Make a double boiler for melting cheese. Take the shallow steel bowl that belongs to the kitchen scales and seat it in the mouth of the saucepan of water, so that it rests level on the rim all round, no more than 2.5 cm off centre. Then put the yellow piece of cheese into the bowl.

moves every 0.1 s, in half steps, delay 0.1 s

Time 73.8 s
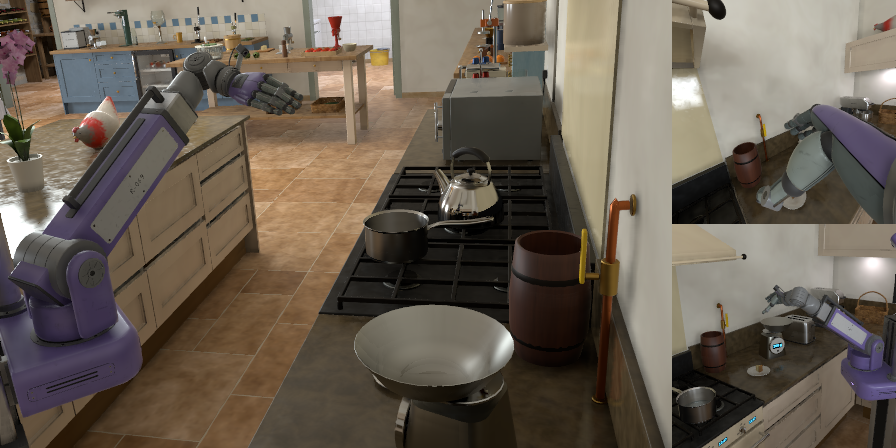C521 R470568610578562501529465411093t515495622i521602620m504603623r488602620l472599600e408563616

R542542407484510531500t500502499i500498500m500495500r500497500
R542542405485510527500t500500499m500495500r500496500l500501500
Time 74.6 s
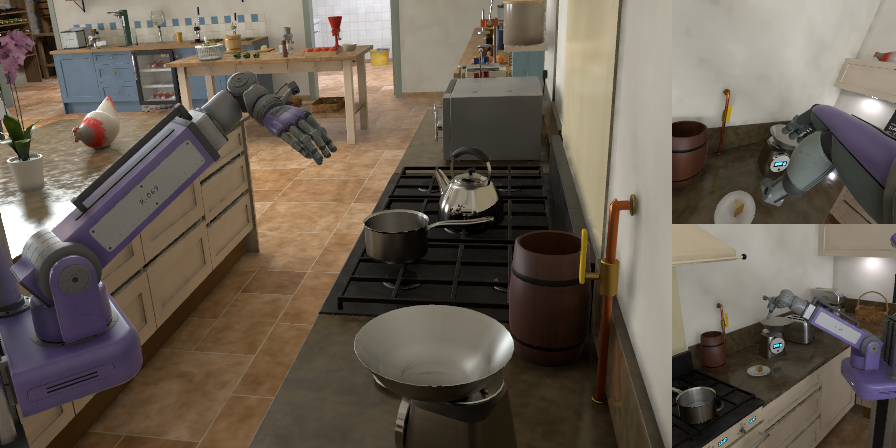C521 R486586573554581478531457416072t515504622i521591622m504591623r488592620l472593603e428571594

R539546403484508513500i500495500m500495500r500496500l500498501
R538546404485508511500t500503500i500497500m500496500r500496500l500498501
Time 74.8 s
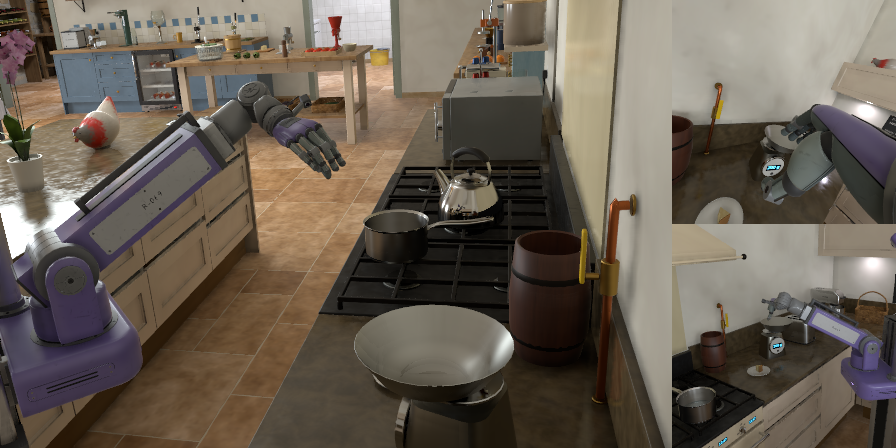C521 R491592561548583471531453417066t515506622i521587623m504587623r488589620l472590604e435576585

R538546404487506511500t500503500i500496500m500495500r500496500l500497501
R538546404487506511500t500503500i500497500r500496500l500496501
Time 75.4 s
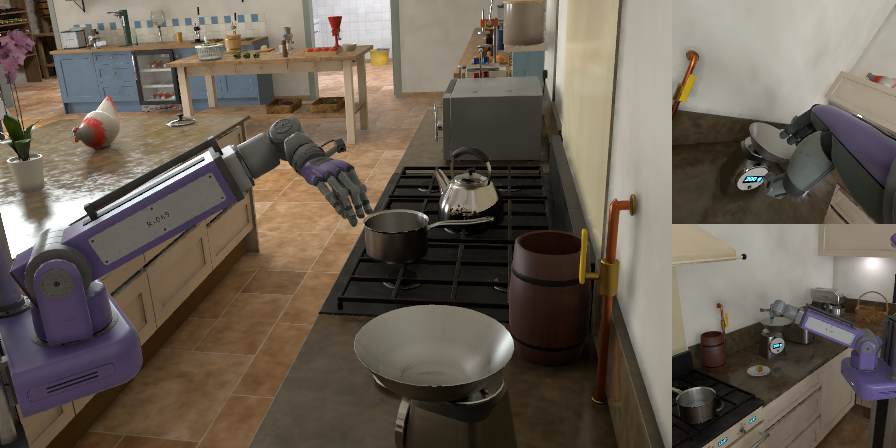C521 R501605535537583459532446422054t515511622i521580623m504580623r488582620l472585605e446586570

R532548405487502511500t500506500i500495500m500495500r500495500
R534550405487502509500t500504500i500496500m500496500r500495500l500495501
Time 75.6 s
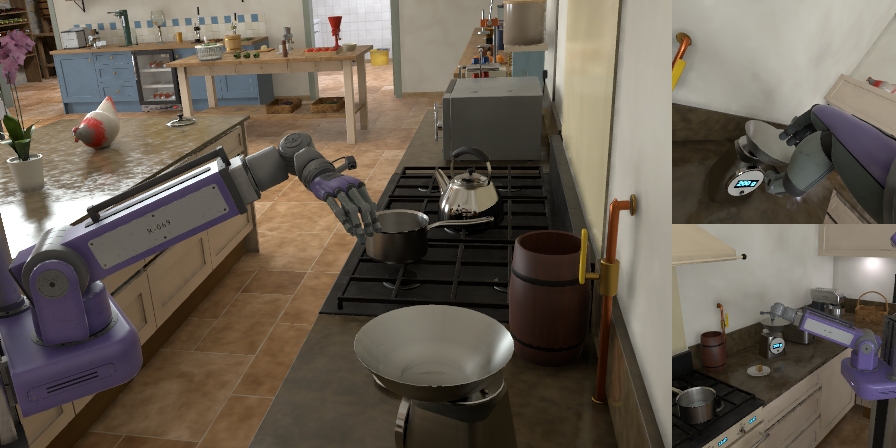C521 R504610525533583455534445424049t515514622i521577623m504577623r488580620l472581607e450591564

R531550409489502510500i500496500m500497500r500495500l500498500
R529548417492502508500t499502500i500498500l500497501
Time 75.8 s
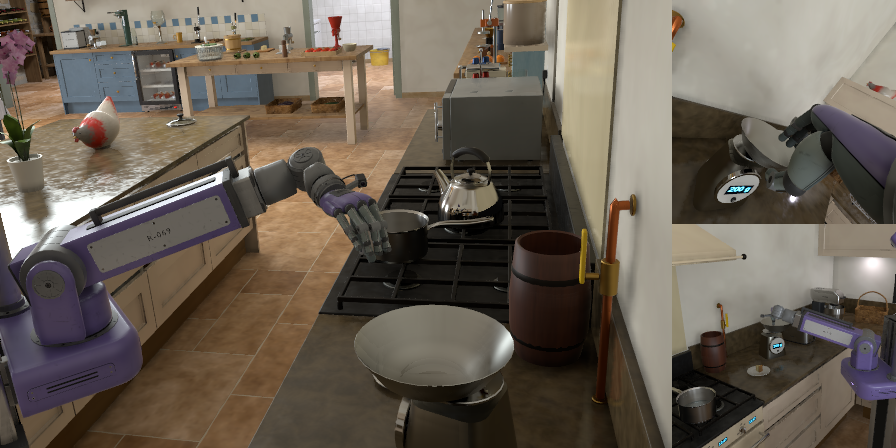C521 R508616513529582451536443426042t516517622i521574623m504574623r488576620l472577607e456597554

R523544432495500505500t499503500
R519538449495500503500t500504500
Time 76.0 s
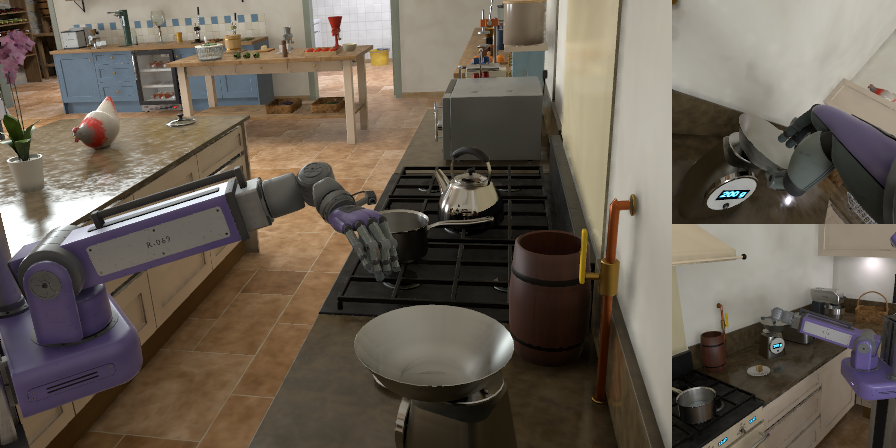C521 R510620507527582449537442427041t515518622i521573623m504574623r488574620l472577607e458599551

R512528470t501507499i500498500m500498500
Rt501514497i500493499m500495499
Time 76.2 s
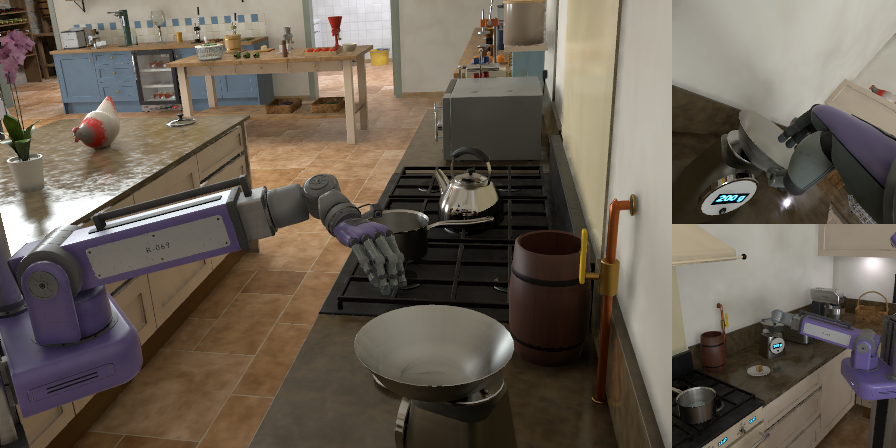C521 R512624503526581448537442428038t515520622i521573623m504574623r488574620l472576607e460603547

Rt500501500i500501500m500499500
Ri500502500m500501500
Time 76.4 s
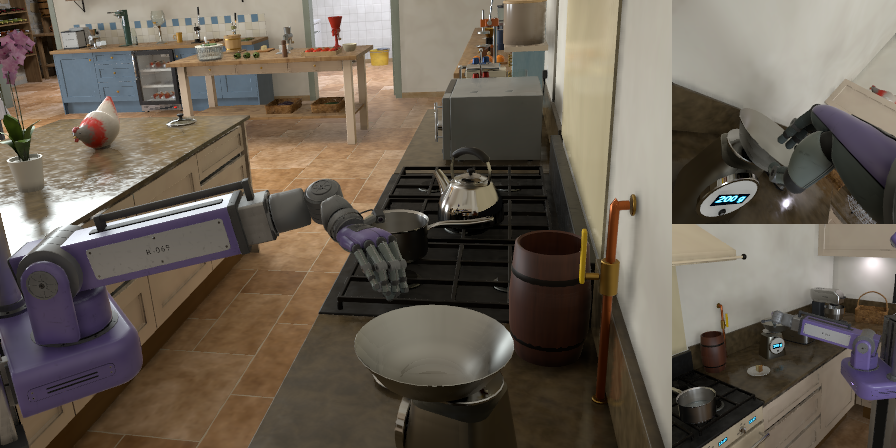C521 R512625502526581448537442428027t516528621i521569622m504571622r488574620l473576608e461604546

hold
Rm500502500
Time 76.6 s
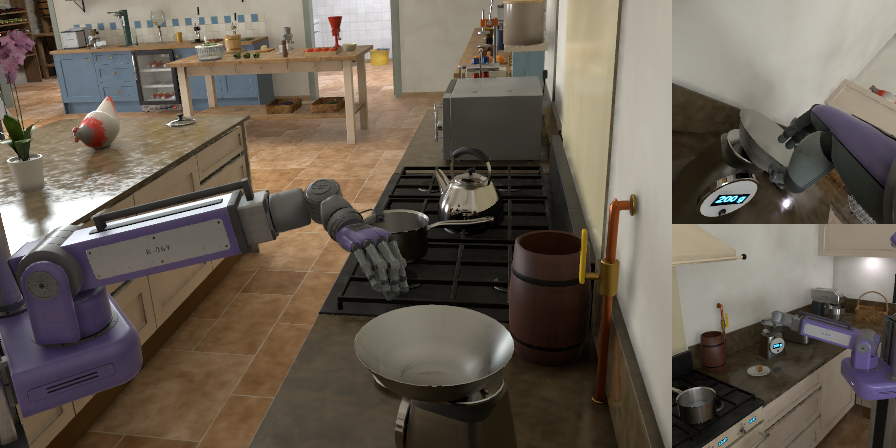C521 R512625502527581448537441428034t515523622i521572623m504572623r488574620l473576608e461604546

hold
R500498500
hold
R500498500
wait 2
R500514484t500502500m500498500r500498500l500498500
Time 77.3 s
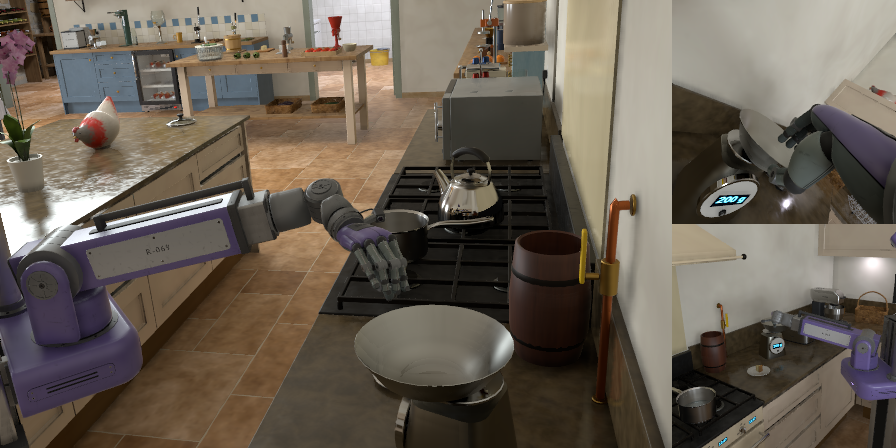C521 R512624502527581448537441428036t515522622i521573623m504573623r488574620l473576608e461604546

R502532469t500503500i500497500m500496500r500496500l500496500
R506546460t500504500m500496500r500495500l500496500
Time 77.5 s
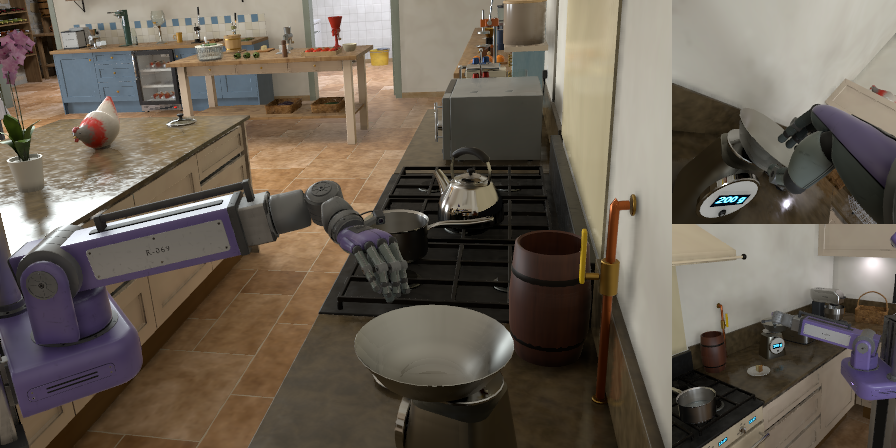C521 R513626500527581448537441428034t515523622i521573623m504572623r488573620l473574608e461605546

R511548464t500504500m500496500r500495500l500496500
R512542470i500497500m500497500
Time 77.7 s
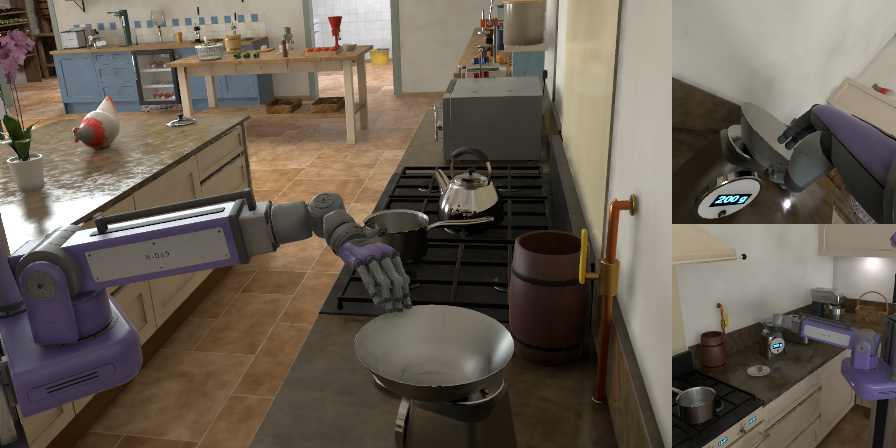C521 R513631497527581448537441428029t515526622i521570623m504570623r488570620l473572608e461609542

R510532476
R505518487
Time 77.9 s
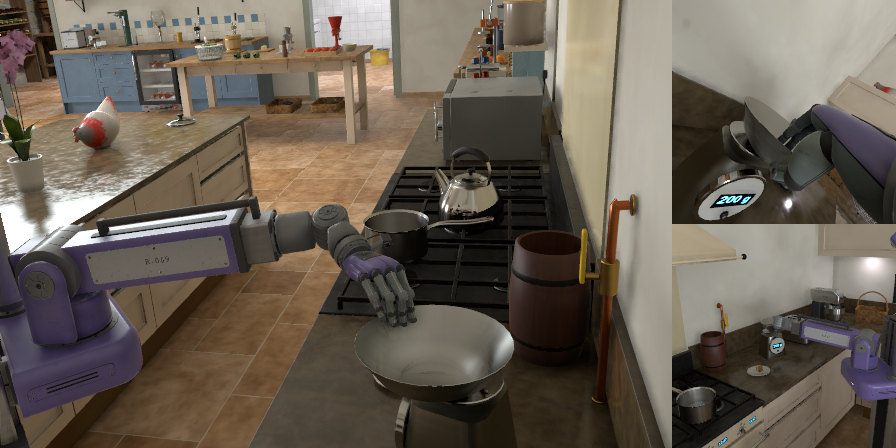C521 R515635494527581448537441428026t515527622i521569623m504568623r488567620l472570608e463612540

Rt500505499i500501500m500499500
Rt500501500
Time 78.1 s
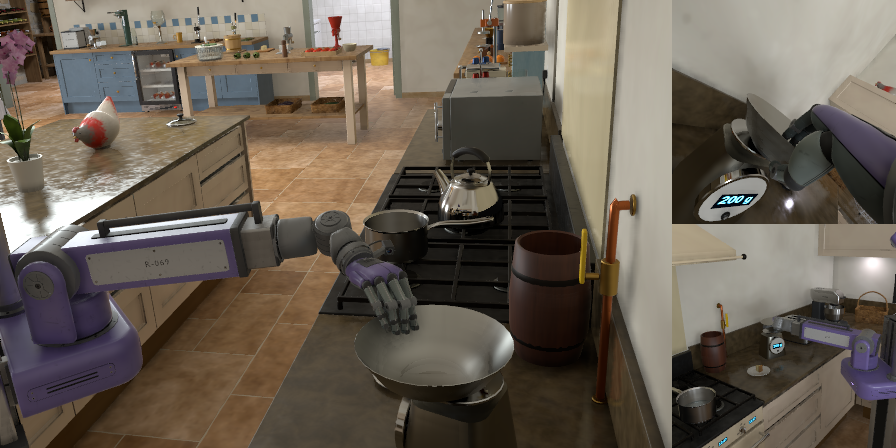C521 R516637493527581448537441428025t515528622i521568623m504567623r488567620l472570608e463614539

Rt500501500i500498500m500498500r500499500l500498500
Rt500503500m500496500r500495500l500494500
Rm500496500r500494500
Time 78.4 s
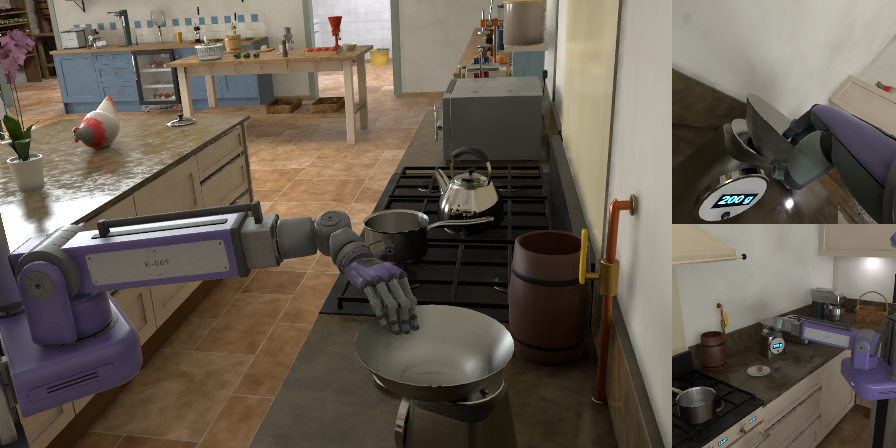C521 R515637493527581448537441428022t515530622i521568623m504566623r488567620l472569608e463614539

Rt500504500i500497500m500496500r500494500l500495500
Rt500503500m500496500r500499500l500496500
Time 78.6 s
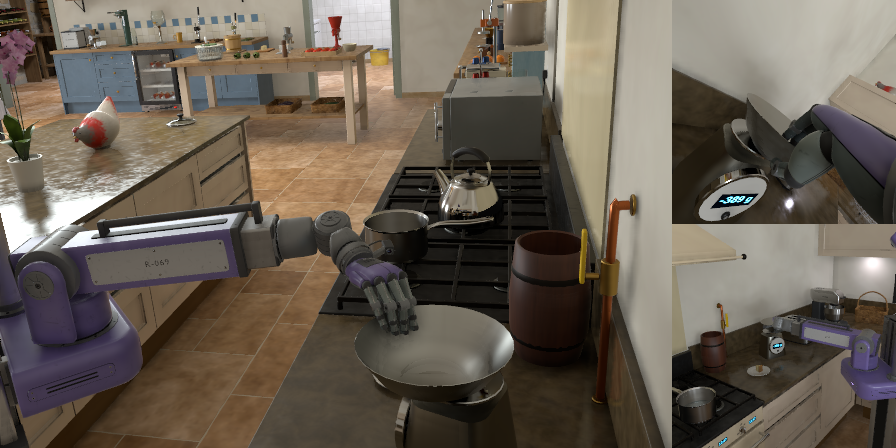C521 R515637493527581448537441428016t516533622i521566623m504563623r488563620l472564608e463614539

Rt499503500i500497500m500495500l500497500
Rt499503500i500497500m500495500l500496500
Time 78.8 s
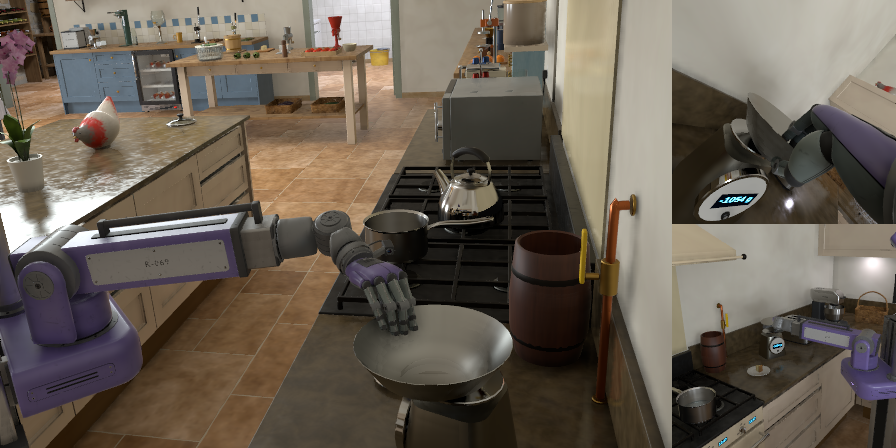C521 R515637493527581448537441428014t516534622i521564623m504561623r488562620l472562608e463614539

Rt500503501i500497500m500501500l500496500
Rt500503500i500497499l500496500
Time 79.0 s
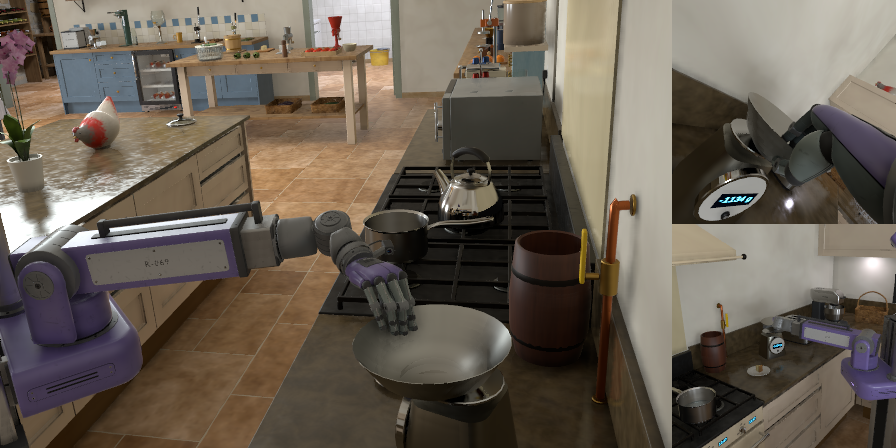C521 R515637493527581448537441428010t515536622i521563623m504559623r488562620l472560608e463614539

Rt500504500i500496499l500496499
Rt500505500i500498500l501500500
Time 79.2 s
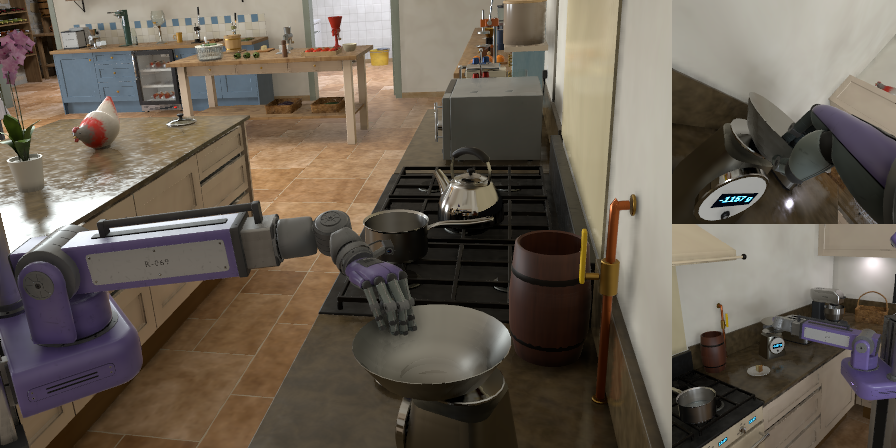C521 R515637493527581448537441428009t515537622i521560622m504561623r488563620l472558608e463614539

Rt500501500i500504501m500499500r500498499l500502500
Rt502517493i500495499m500494498r500496499l500502500
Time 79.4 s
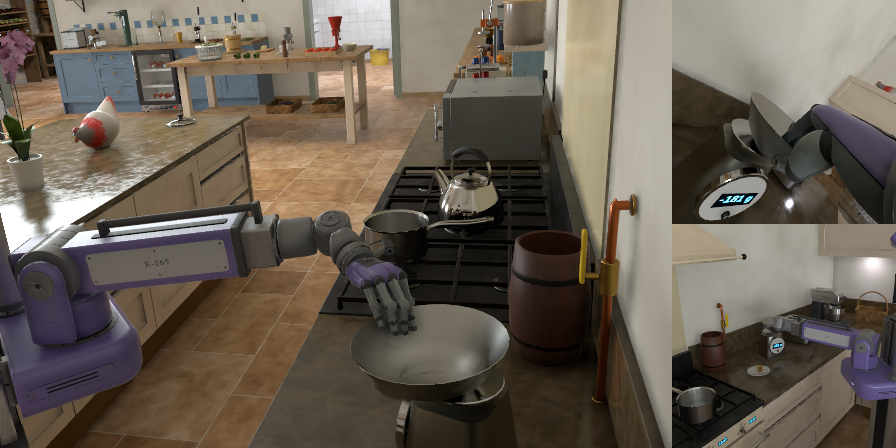C521 R515637493527581448537441428008t515539623i521561623m504562623r488562620l472559608e463614539

Rt504530482i499484495m500489496r500495498l500498500
Rt506538473i499477491m500486493r500494498
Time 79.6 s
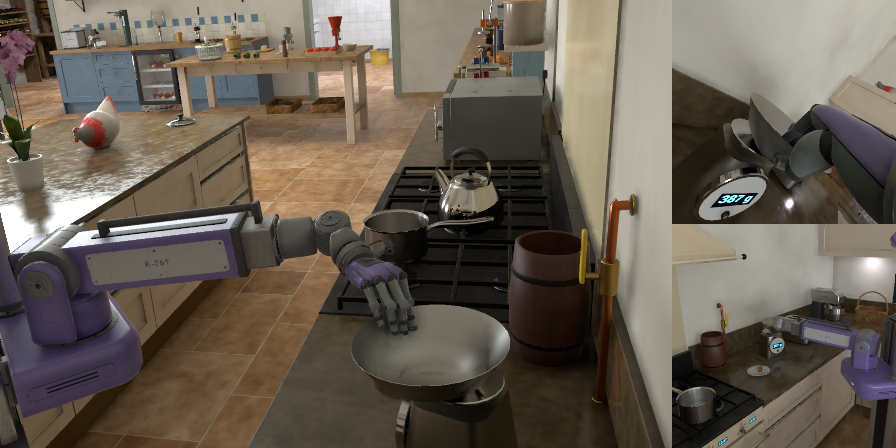C521 R515637493527581448537441428003t516543621i521561622m504561623r488561619l472559608e463614539

R498492500495500497500t505532477m501485493r501493498l501499500
R498482500489500495500t505534477i499477491m501484493l501498500
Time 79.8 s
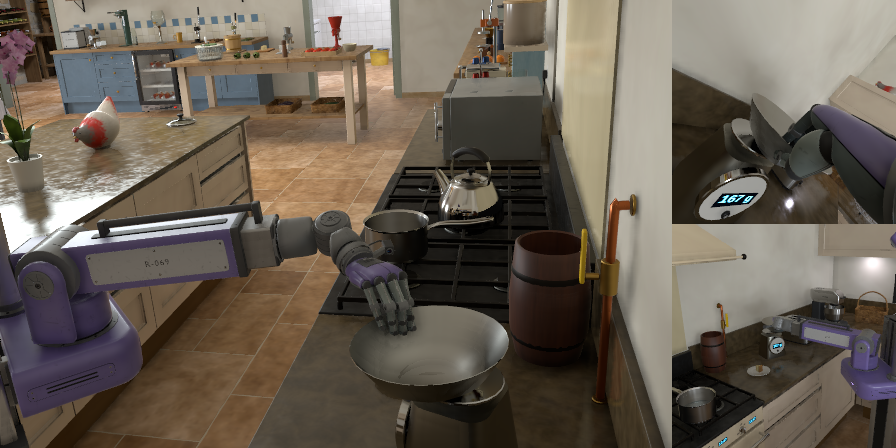C521 R515637493527581448537441428000t517545620i521559622m503560623r488560619l472558608e463614539

R498468501489500495500l500497499
R500456502491500496500t503533477r500494498
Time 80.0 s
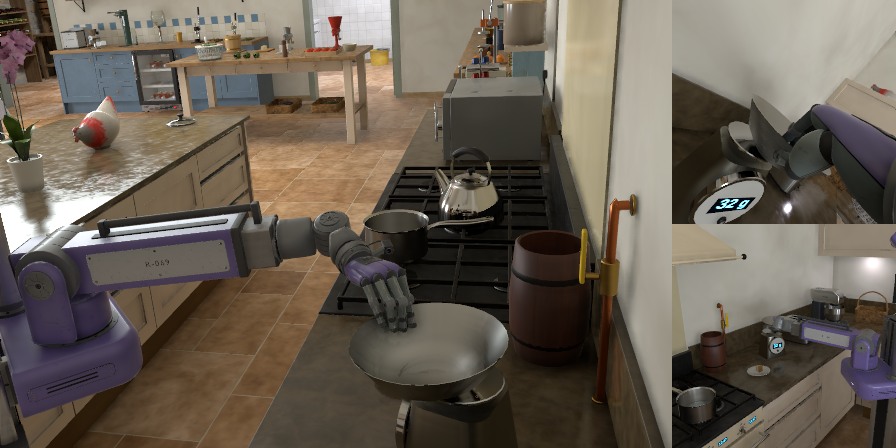C521 R515635493528578445536438430000t518545620i522559622m503559623r488558619l473557607e463614539

R500450502t503535475i498477491m502485493l500499500
R500454502497500497500l500503500
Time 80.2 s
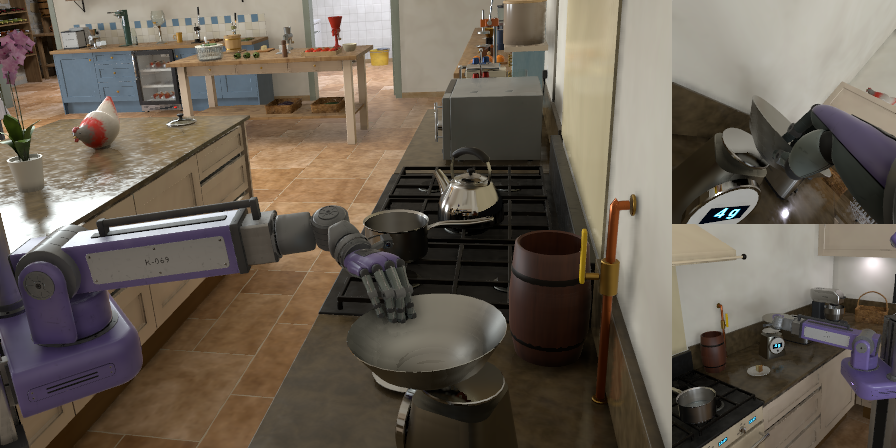C521 R515630493529577443535436432000t518544621i522558622m503558623r488557619l473556607e463612540

R498470501
Rt502536475i499478491l500499500
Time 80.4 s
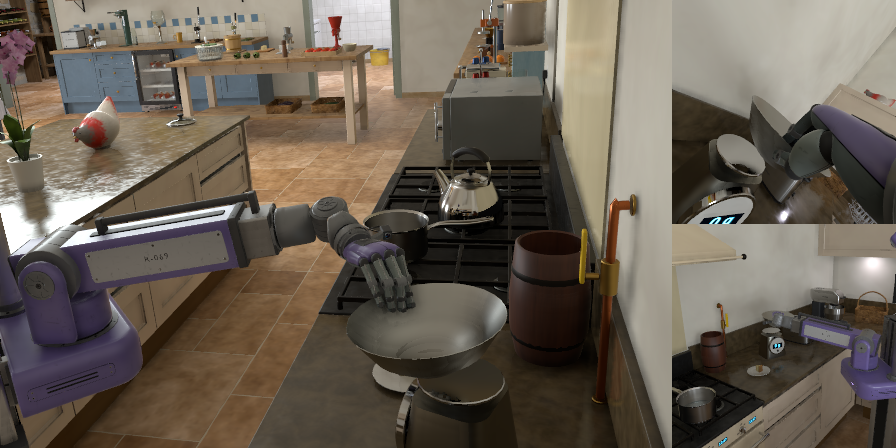C521 R515626493530576443535436432000t518544621i521558622m505558623r488557619l473558608e463608540

hold
hold
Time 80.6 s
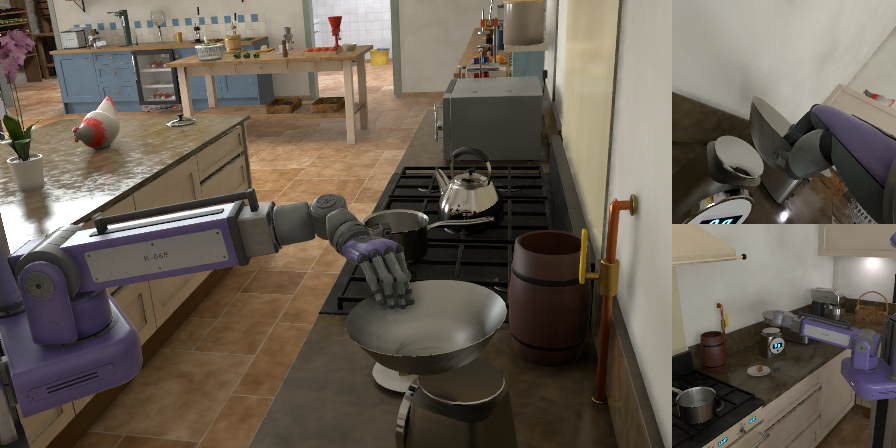C521 R515625493530576443535436432000t518544621i520558622m505558623r488557619l473557607e463608540

R500496523498496500500
R500494549498492500500l500498500
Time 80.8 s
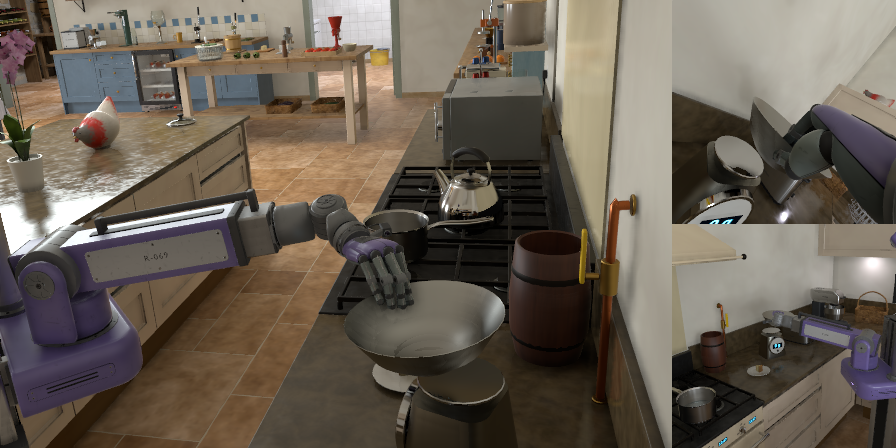C521 R515625494530576443535435432000t517544621i519558622m505557623r488557618l473556607e462608541

R498494580498486501500
R496494596498484501500
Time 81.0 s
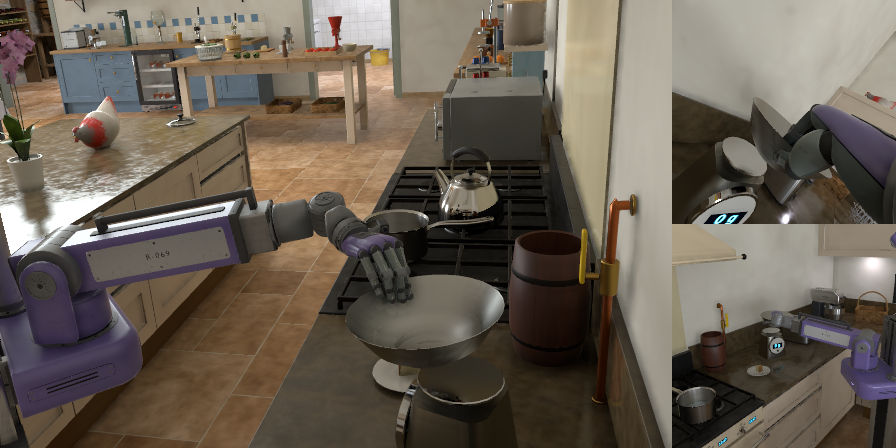C521 R516625499532576443537435433000t517544621i519558622m505557623r488557618l473555607e462608543

R497496609500482502500t501535475l500501500
R498496613500482502500
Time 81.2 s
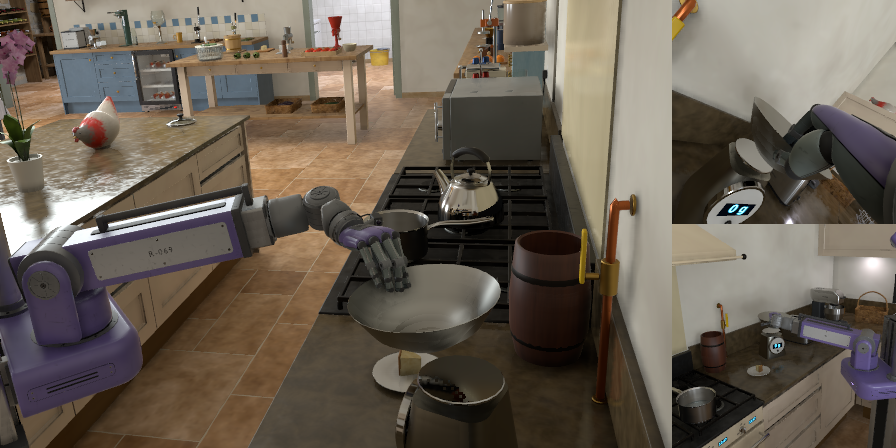C521 R515625509534576445541435436000t517544621i519558622m505557623r488556618l473554607e459608549

R499500617500480502500
R499500619500478500500
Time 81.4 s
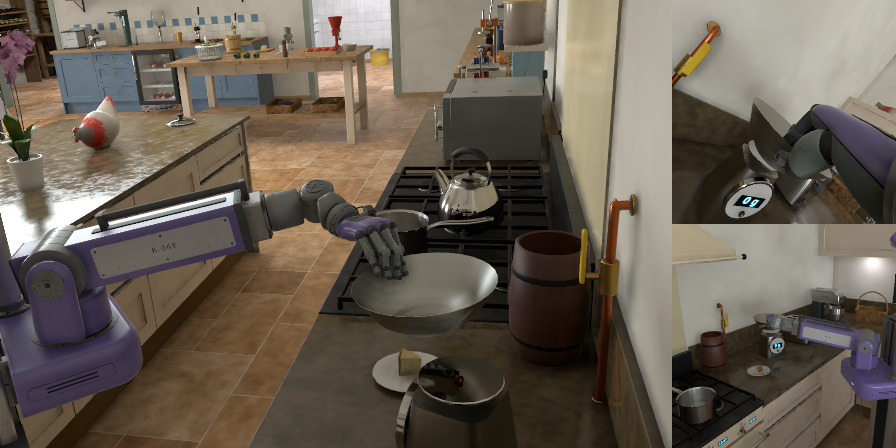C521 R515624520537576447546436439000t517544621i519558622m505557623r488557618l473555607e457608556

R497502619500478500500l500499500
R495502618500478502500
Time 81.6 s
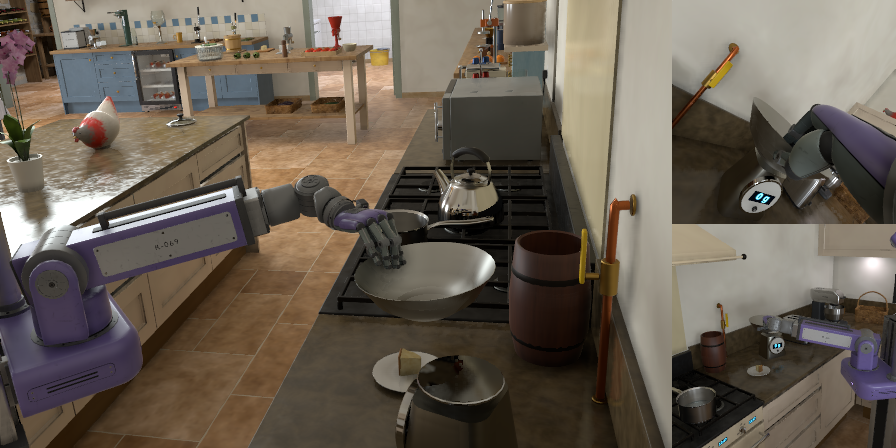C521 R515625532541577450550436442000t517544621i519558622m505557623r488557618l473556607e454608564

R495504618500478502500
R493506618501478502500t500535475
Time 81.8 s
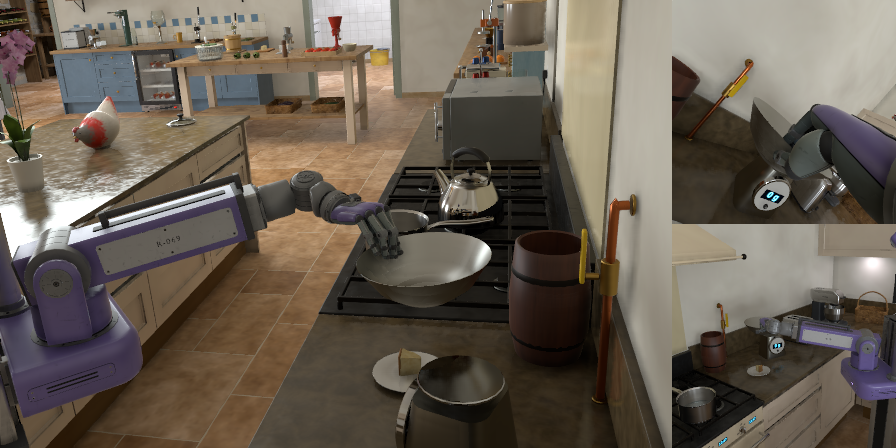C521 R515625544543577453555436446000t517544621i519558622m505557623r488557618l473555607e452608571

R491506617501478502500
R491506617500476502500
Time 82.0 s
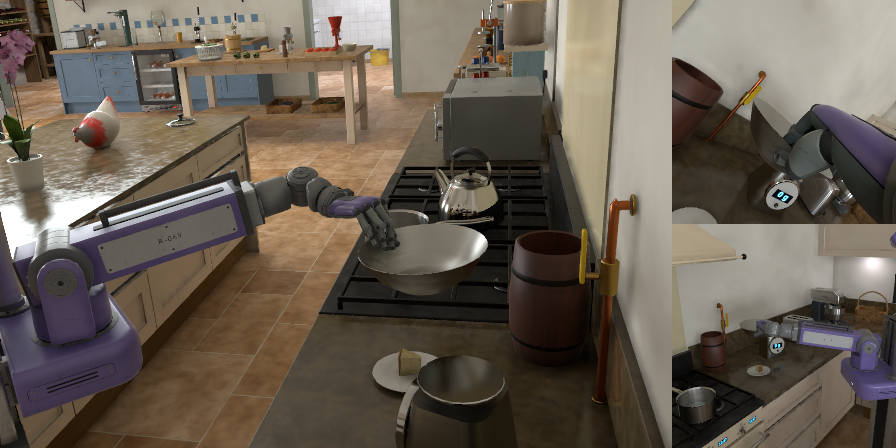C521 R514626556546577456559437450000t517544621i519558622m505557623r488557618l473555607e449608578

R491506617500476502500
R491506617500476500500
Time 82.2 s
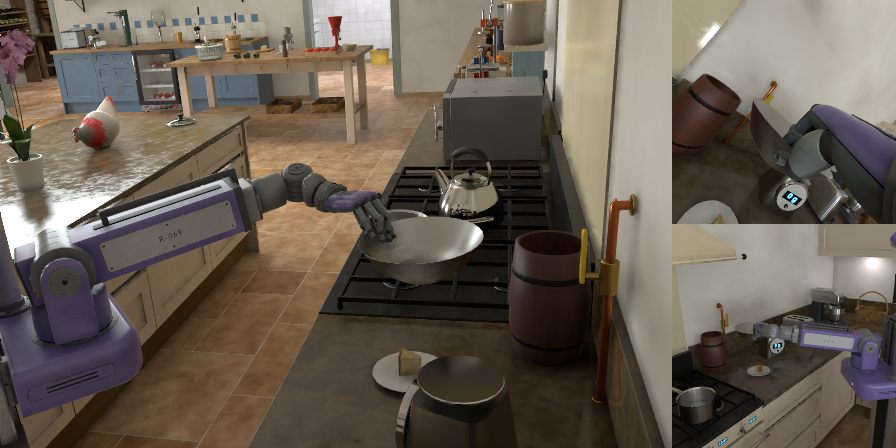C521 R513627568549578460563437455000t517544621i519558622m505557623r488557618l473555607e447608585

R489506617500476500500t499535476m500485492
R489506619500474502500
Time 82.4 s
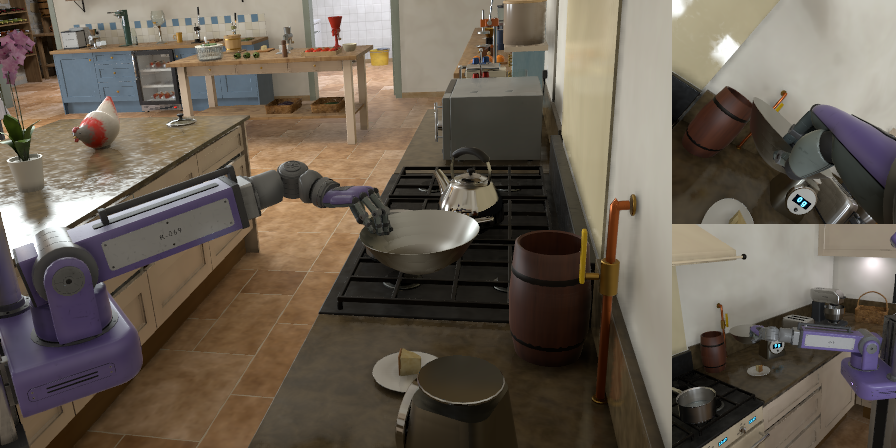C521 R512628582552578465567437461000t517544621i519558622m504557623r488557618l473555607e444609595

R489506617500474502500
R487506616500474502500
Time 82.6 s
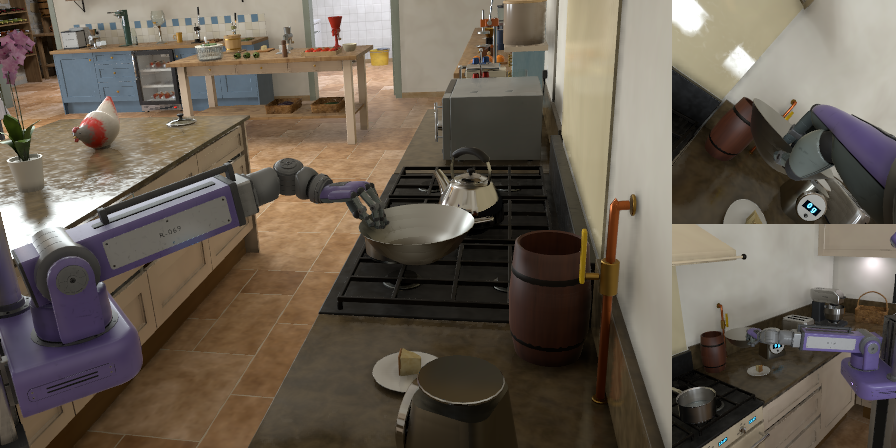C521 R511628591554578468570438466000t516544621i519558622m501557622r488556618l473555607e443609598

R487508616500474502500
R487508616500476502500
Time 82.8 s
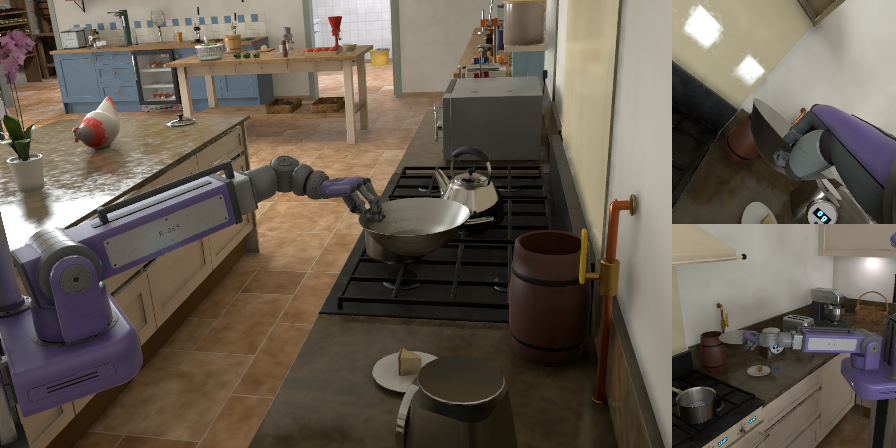C521 R510629603556578472573438472000t516543621i519558622m500557622r488556618l473555607e441610604

R487508616500476500500
R487508616500474500500
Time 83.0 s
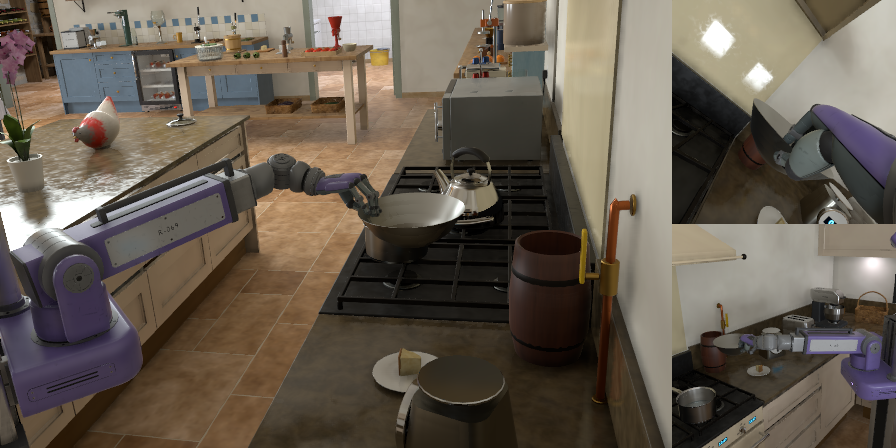C521 R508630615557579477576439478000t516543621i519558622m501557622r488556618l473555607e439610611

R487508616500474502500
R488508614500476502500
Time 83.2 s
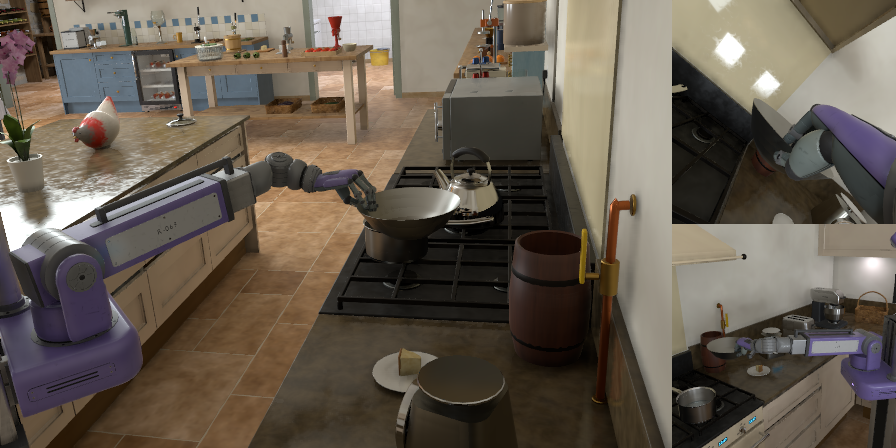C521 R507631627559579482578439485000t516543621i519558622m501557622r488556618l473555607e438611617

R488510614500476500500t499535476m504485491r501497499l499500500
R488510614500474500500
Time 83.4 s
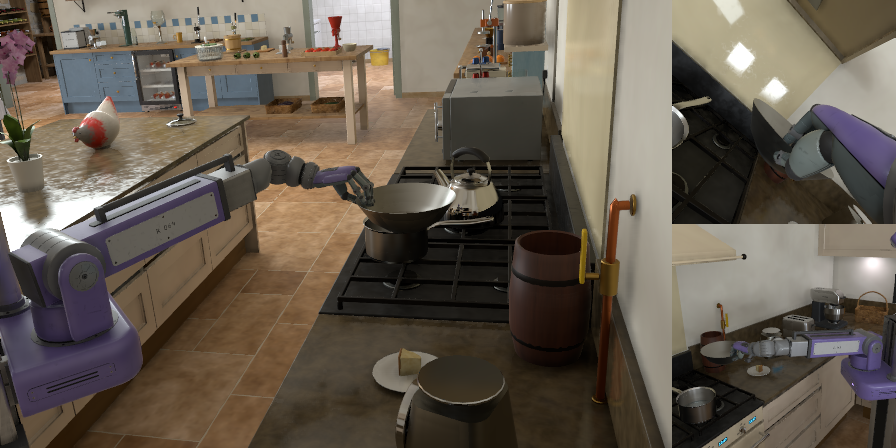C521 R506632638559579486579439491000t516543621i519558622m501557622r488556618l473555607e437611624

R488512614500474502500
R488512614500474502500
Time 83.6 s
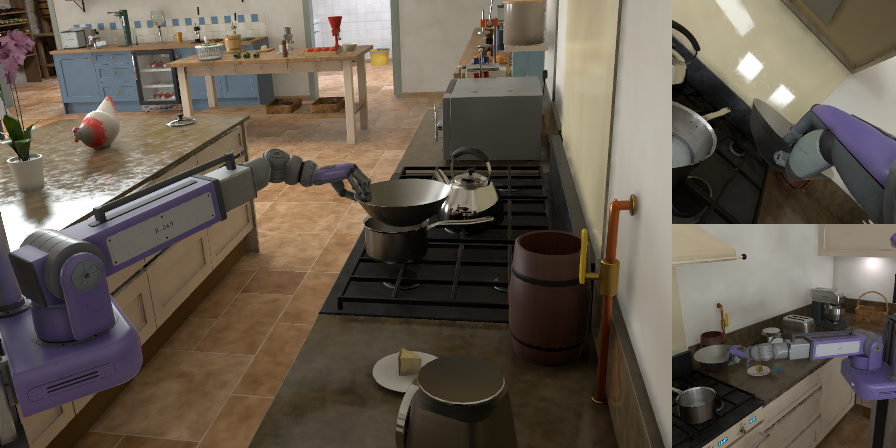C521 R504634653560580492580440500000t515543621i519557622m501557622r488556618l472555607e436612634

R488514613500476502500
R489516611500476500500
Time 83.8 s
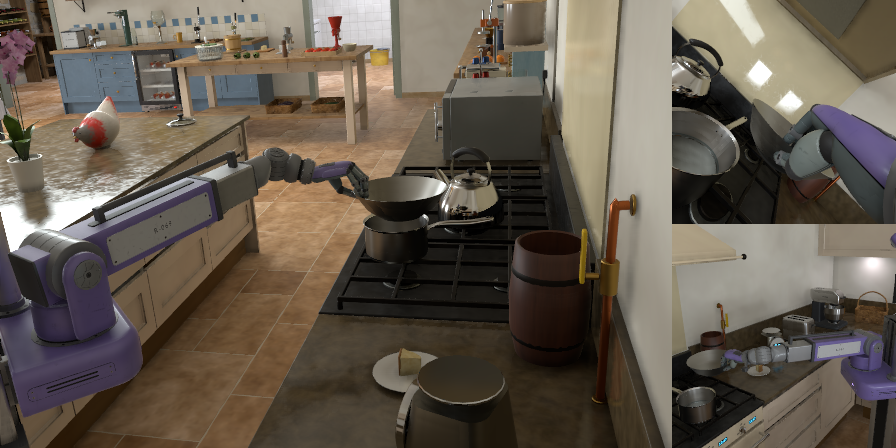C521 R503635662560580495580441505000t515543621i519557622m501557622r488556618l472555607e435613637

R489522602500476500500
R492528589498480500500t498535477m504484492r500497499l499501500
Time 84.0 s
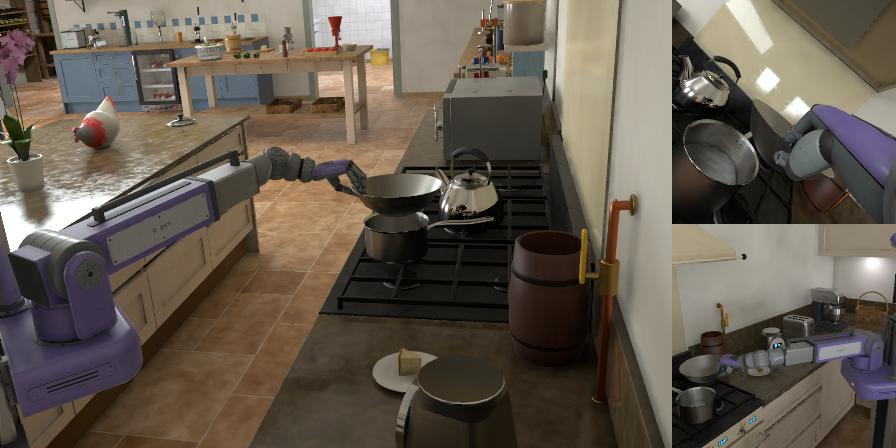C521 R502637673559580500580441512000t515543621i519557622m501557622r488556618l472555607e435614644

R495534563500484500500
R497536536500490500500
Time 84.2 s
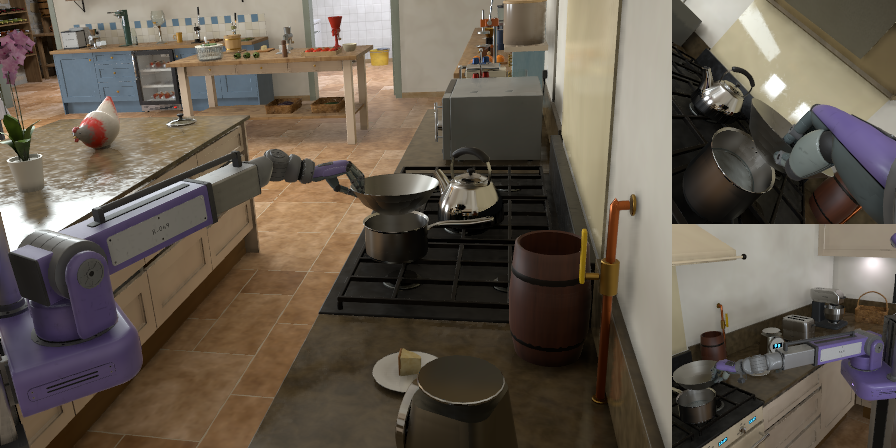C521 R501640682559581502579441517000t515543621i519557621m506557622r488557619l471556607e435616650

R497524512t498536476i501482493m497489495l500498500
hold
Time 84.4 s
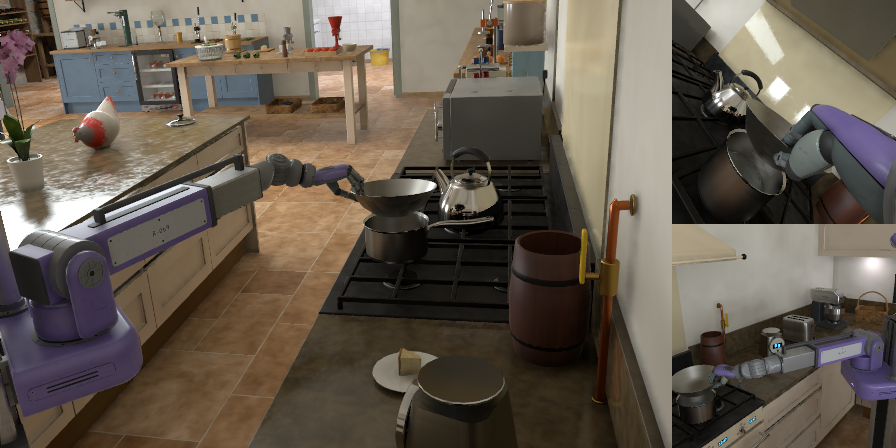C521 R501644685559581504579442520000t514542622i519555621m509556622r488557619l471557608e436619653

hold
Rt501536476i503480492m500487494l503498499
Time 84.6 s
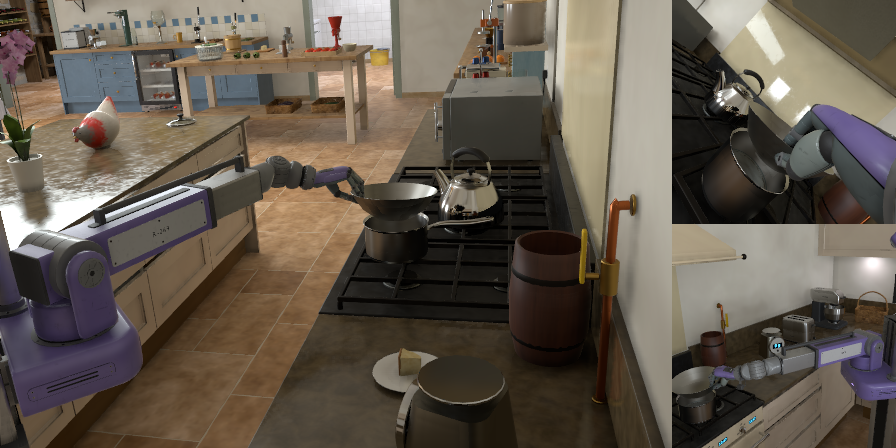C521 R500645685559581504579442520000t512542621i517556621m505556622r487557619l470557608e436620653

hold
hold
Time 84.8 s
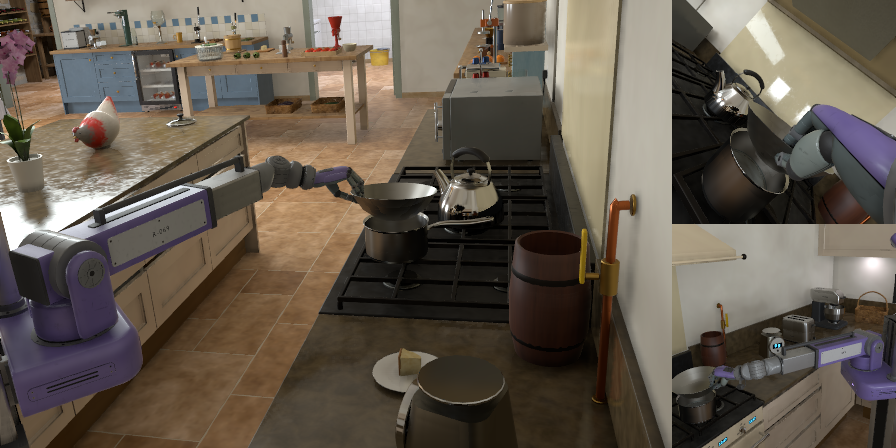C521 R500645685559581505579442520000t513542621i519556621m505556623r487557619l471557608e436620653

Ri500483493m499488493l502498500
R500494494t501537475i500485494m499488494l501499500
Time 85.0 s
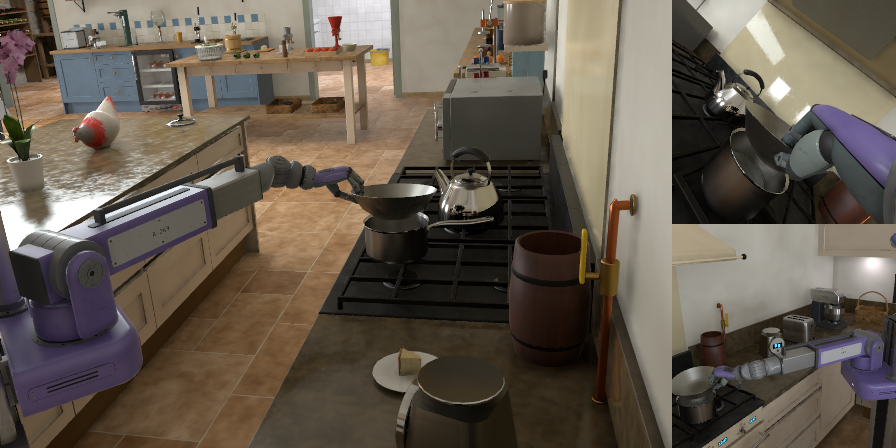C521 R501645685559581505579442520000t513542622i520555621m506556623r488558619l472558607e436620653

hold
Ri501483493l502495499
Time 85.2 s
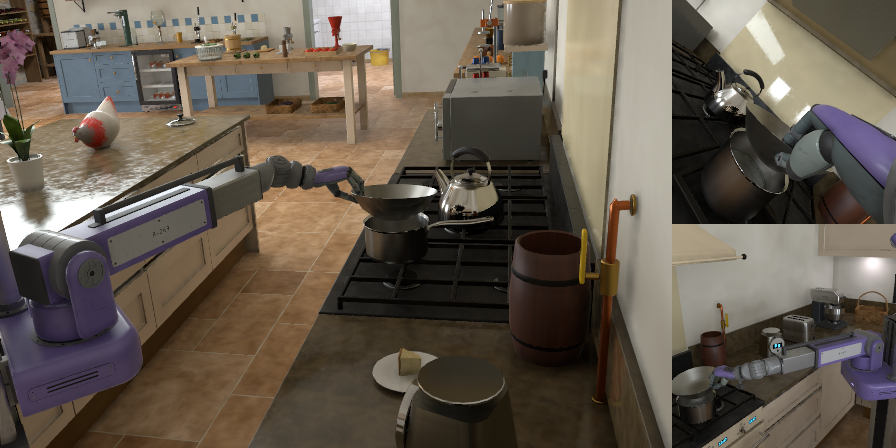C521 R501645685559581505579442520000t513542621i521556621m506556623r488558619l472559608e436620653

R499496496500500498500t502537475i498486494
Ri497488496
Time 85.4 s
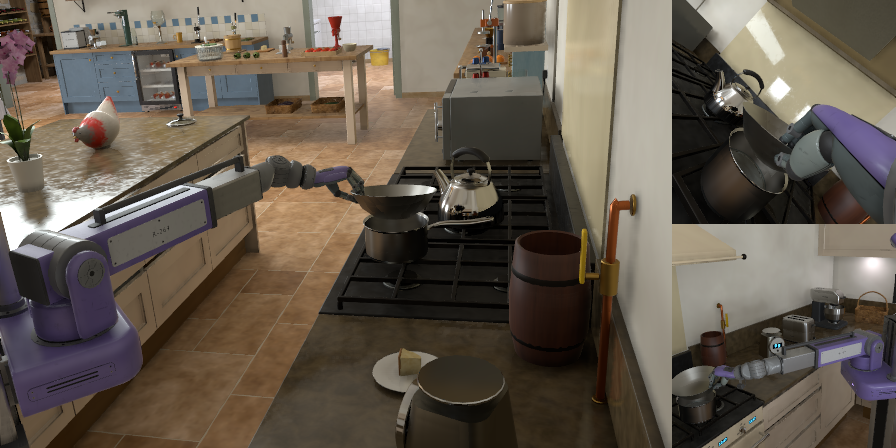C521 R501645685559581505579442520000t513541622i525555621m506556622r488558619l472559608e436620653

hold
R500506498507500496500t504537475i499484494
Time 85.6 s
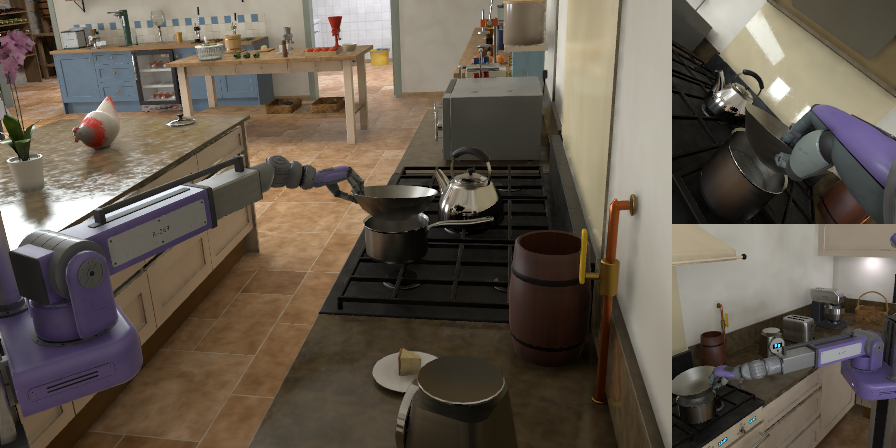C521 R501645685559581505579442519000t512542622i522557622m506556623r487558619l472558608e436620652

R502522500520500495500
R504538499527500492500i498486495l502496499
